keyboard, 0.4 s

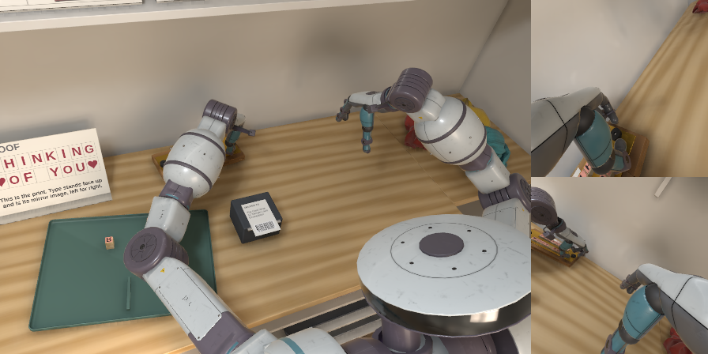R 356 772 950, 0 100 0, -39 0 92, 119, tips 21 -14 152, 30 130 154, 6 130 155. L 9 983 1079, 2 100 6, -20 7 -98, 21, tips 24 -29 133, 25 -86 135, 9 -54 93. Base. Camera 1018, 9 72 69, 99 -12 0

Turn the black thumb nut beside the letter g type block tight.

L> a16 r37 s49 k1 q12 x1 thumb 1 -2 -1
